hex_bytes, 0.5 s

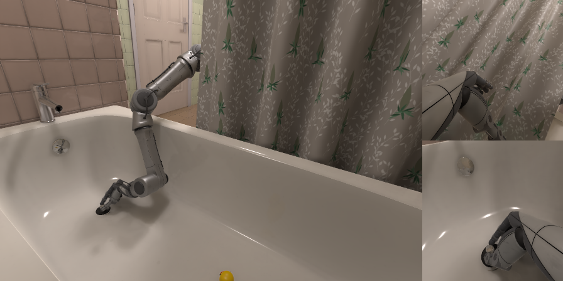R -417 614 658, -66 67 -33, -45 0 89, 12, tips 15 28 134, 17 64 136, 7 49 68, -11 46 60. L 269 410 880, -98 18 -8, 0 41 91, 104, tips 9 10 133, 25 -112 135, 7 -113 135, -11 -113 131. Camera 766, 2 41 91, 100 -5 0

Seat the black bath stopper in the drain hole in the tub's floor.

9A5802505800800800A6F7D97328017F09078008017F68678017DC87E800800800800800800000800800800800800800800800800800800800
